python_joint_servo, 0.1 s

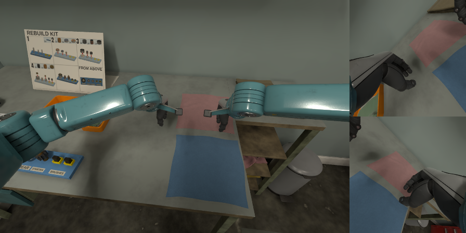R joints 102 28 -109 98 -128 63 -95, 574 -105 107, 0 1 -100, 100 0 0, 25, tips 15 27 125, 21 66 126, 4 67 125. L joints 73 29 -72 99 35 -82 65, 574 106 107, 1 0 -100, -100 0 -1, 21, tips 15 -28 124, 21 -65 125, 4 -65 125. Torso joints 282. Base. Head 7 45. Camera 159 8 540, 71 9 -70, 12 -99 0
right.servo_j([1.781, 0.491, -1.910, 1.719, -2.243, 1.104, -1.657])
right.gripper.move(0.025)
right.move_thumb(0.015, 0.027, 0.125)
right.move_index(0.021, 0.066, 0.126)
right.move_middle(0.004, 0.067, 0.125)
left.servo_j([1.283, 0.502, -1.256, 1.729, 0.616, -1.437, 1.140])
left.gripper.move(0.021)
left.move_thumb(0.015, -0.028, 0.124)
left.move_index(0.021, -0.065, 0.125)
left.move_middle(0.004, -0.065, 0.125)
torso.move(0.282)
base.move(0.000, 0.000, 0.000)
head.move(0.121, 0.779)

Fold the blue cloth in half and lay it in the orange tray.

right.servo_j([1.781, 0.487, -1.910, 1.717, -2.242, 1.107, -1.657])
right.move_thumb(0.015, 0.026, 0.125)
right.move_index(0.021, 0.067, 0.126)
right.move_middle(0.004, 0.066, 0.125)
left.servo_j([1.282, 0.505, -1.255, 1.731, 0.617, -1.434, 1.139])
base.move(-0.003, -0.028, 0.000)
head.move(0.123, 0.779)
